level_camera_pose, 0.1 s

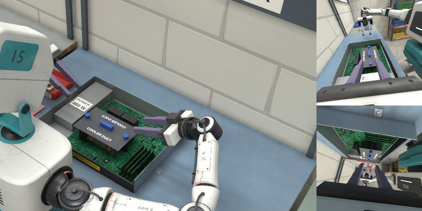R 28 1109 1150, -73 47 50, -56 0 -83, 45. L -219 1110 1314, 74 47 -48, -55 1 -83, 45. Base. Camera 1265, 5 66 75, 100 -7 0
R507777538427547550444500417045 L445778578574547452445501417045 B500500500

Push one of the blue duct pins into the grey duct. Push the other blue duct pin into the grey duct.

R508775536427547550444500417045 L444776579573547451445501417045
